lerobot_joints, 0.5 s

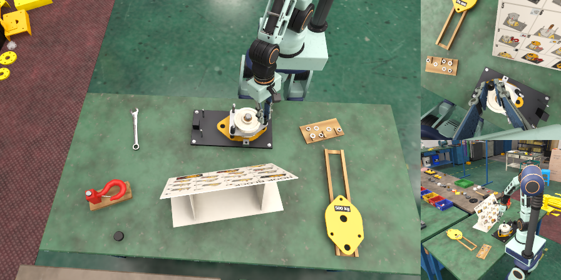R joints 33 6 9 134 18 36 -78, 372 -93 195, 17 14 -98, 65 -76 0, 19. Torso joints 432. Base. Camera 919 -236 1096, -44 -5 -90, -6 100 -2
{"j1.pos": 33.2, "j2.pos": 5.7, "j3.pos": 9.5, "j4.pos": 133.8, "j5.pos": 17.7, "j6.pos": 36.2, "j7.pos": -78.2, "grip.pos": 14, "t1.pos": 432.4, "forward.pos": 0.0, "left.pos": 0.0, "turn_left.pos": 0.0}

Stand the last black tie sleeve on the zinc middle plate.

{"j1.pos": 44.7, "j2.pos": 3.2, "j3.pos": -0.2, "j4.pos": 134.9, "j5.pos": 18.1, "j6.pos": 42.4, "j7.pos": -98.7, "grip.pos": 11, "t1.pos": 432.4, "forward.pos": 0.0, "left.pos": -0.1, "turn_left.pos": 0.0}
